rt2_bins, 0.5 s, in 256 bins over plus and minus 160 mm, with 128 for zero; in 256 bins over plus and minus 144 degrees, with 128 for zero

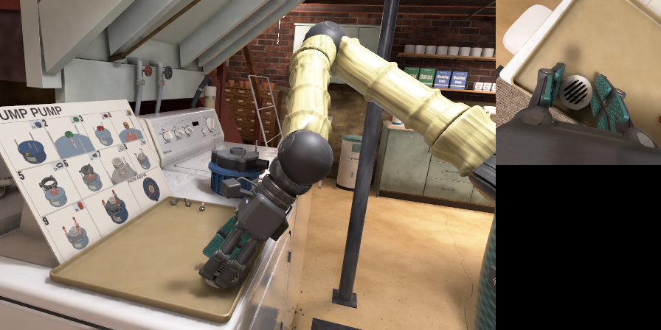R 620 -49 37, 55 7 -83, 14 -99 1, 55. Camera 539 472 342, 8 -97 -24, -99 -10 7

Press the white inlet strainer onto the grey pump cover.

0 128 128 152 128 128 128 148
